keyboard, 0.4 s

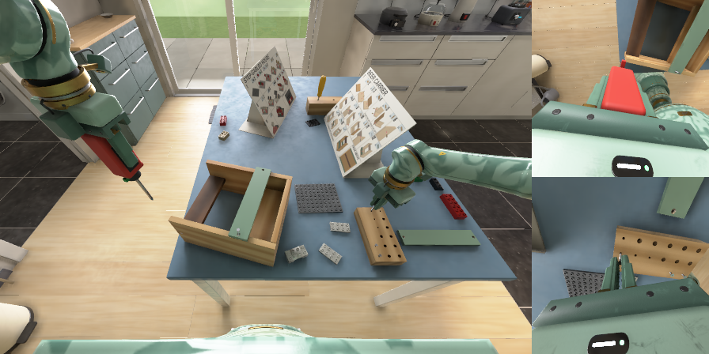R 358 553 347, 0 100 0, 39 0 -92, 6. L -280 266 274, 0 100 1, 96 1 -28, 42. Base. Head 0 50. Camera 631, 0 77 64, 100 0 0

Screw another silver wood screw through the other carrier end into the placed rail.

R> a62 r47 w13 e5 x6 L> x10
